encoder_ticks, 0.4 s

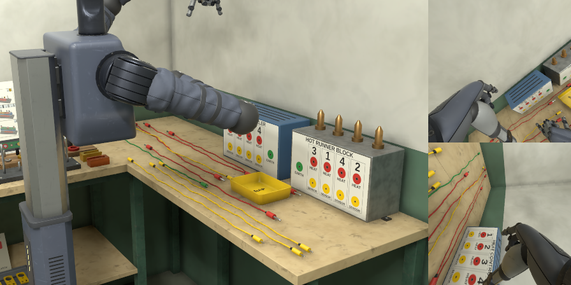R joints 67 3 -85 109 10 -74 16, 484 174 1091, 75 -5 -66, 21 96 17, 72, tips 15 -12 123, 15 106 124, 6 44 74, -10 40 66, -21 39 60. L joints 127 49 -82 95 91 -98 46, 515 238 1406, 0 0 -100, -100 0 0, 72, tips 15 12 123, 15 -106 124, 6 -44 74, -10 -40 66, -21 -39 60. Torso joints 791. Base. Camera -403 -1475 1542, 46 84 -29, 87 -49 0
2812,2085,1081,3289,2159,1208,2225,72,15,-12,123,15,106,124,6,44,74,-10,40,66,-21,39,60,3490,2606,1113,3132,3078,937,2575,72,15,12,123,15,-106,124,6,-44,74,-10,-40,66,-21,-39,60,791,0,0,2048

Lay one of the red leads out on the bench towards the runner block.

2795,2036,1066,3282,2184,1023,2321,72,15,-12,123,16,106,124,6,44,74,-10,40,66,-21,39,60,3489,2607,1112,3134,3078,938,2576,72,15,12,123,16,-106,124,6,-44,74,-10,-40,66,-21,-39,60,792,0,0,2048
